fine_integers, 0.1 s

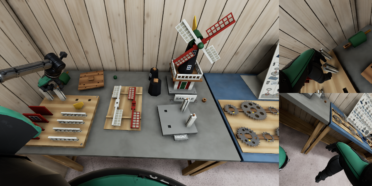R 115 -449 797, 1 1 -100, 100 0 1, 96, tips 15 -12 123, 21 106 124, 4 106 125, -13 107 122, -28 104 102. L 387 612 941, 1 0 -100, 27 -96 0, 25, tips 15 -19 124, 15 -75 125, 6 -43 74, -10 -41 66, -21 -39 59. Base. Head 17 49. Camera 79 23 1454, 62 19 -76, 30 -96 0
11527,-44873,79659,-22171,-22256,-214,9600,1500,-1210,12305,2109,10571,12422,398,10637,12530,-1252,10676,12160,-2814,10442,10219,38747,61207,94130,-31094,-4316,-100,2514,1546,-1888,12410,1529,-7454,12501,637,-4349,7418,-971,-4058,6625,-2143,-3884,5940,0,0,0,3003,8517

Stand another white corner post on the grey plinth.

11531,-44878,79659,-22171,-22255,-215,9600,1492,-1200,12307,2112,10562,12425,393,10631,12533,-1256,10666,12164,-2815,10434,10224,38801,61177,93392,-31103,-4316,-31,1928,1549,-2213,12410,1529,-7109,12501,636,-4349,7384,-978,-4050,6551,-2090,-3891,5883,14,8,-2,2976,8497
